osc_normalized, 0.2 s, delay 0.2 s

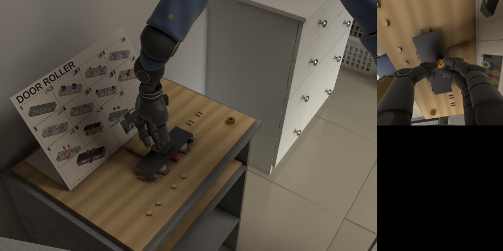R 474 -723 83, 0 0 -100, -2 -100 0, 10, tips 0 -17 177, 15 15 178, -15 15 178. Base. Camera 956 56 1023, -44 -57 -69, -79 61 0

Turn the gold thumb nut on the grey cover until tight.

[-0.004, -0.001, -0.009, 0.000, 0.000, 0.000, 0.88, 0.000, 0.000, 0.000, 0.000, 0.000, 0.000, 0.000, 0.000, 0.000, 0.000, 0.000, 0.000]
